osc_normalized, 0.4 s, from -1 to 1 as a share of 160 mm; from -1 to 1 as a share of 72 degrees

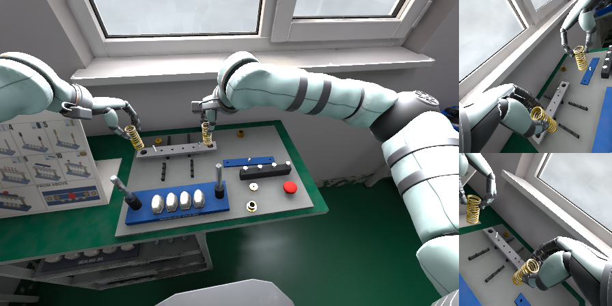R 521 -20 231, -3 21 -98, 98 18 1, 18, tips 13 23 104, 20 54 105, 5 53 105. L 528 174 234, -8 -18 -98, -90 44 -1, 18, tips 12 -23 104, 20 -53 106, 5 -54 105. Base. Head -9 41. Camera 151 -13 551, 64 -12 -76, -16 -99 2

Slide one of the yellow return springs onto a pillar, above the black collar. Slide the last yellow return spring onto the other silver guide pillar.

[-0.499, -0.094, 0.193, -0.002, -0.005, 0.051, 0.92, 0.000, 0.000, 0.000, 0.000, 0.000, 0.000, 0.000, 0.000, 0.000, -0.517, 0.197, 0.177, 0.002, 0.003, -0.048, 0.93, 0.000, 0.000, 0.000, 0.000, 0.000, 0.000, 0.000, 0.000, 0.000, 0.000, 0.000, 0.000, 0.000, 0.000]
